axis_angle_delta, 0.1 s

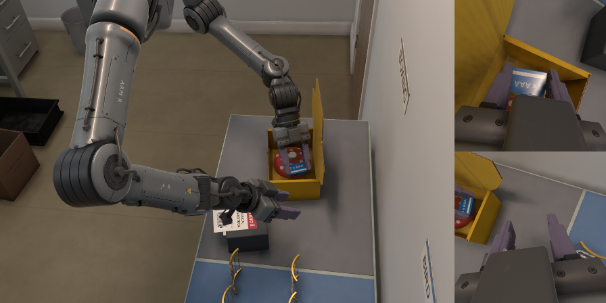R 323 -334 188, 71 29 -64, 38 -93 0, 49. L 370 -131 94, 13 -63 -77, -98 -21 0, 49. Base. Camera 251 -1068 1142, -6 70 -72, 100 -1 -9

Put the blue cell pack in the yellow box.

right position: 0.0 0.0 0.0; rotation: -0.25 0.76 0.61 0.1
left position: 0.1 0.0 -3.5; rotation: 0.30 -0.57 0.77 0.1; gripper: 4.4
base: 0.0 0.0 0.0
